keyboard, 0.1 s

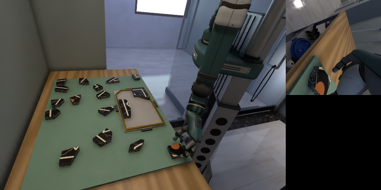R 188 463 358, -48 88 -8, 15 -1 -99, 42, tips 15 8 124, 15 86 125, 6 43 74. Base. Camera 515, 6 56 83, 99 -11 0

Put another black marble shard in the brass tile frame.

-
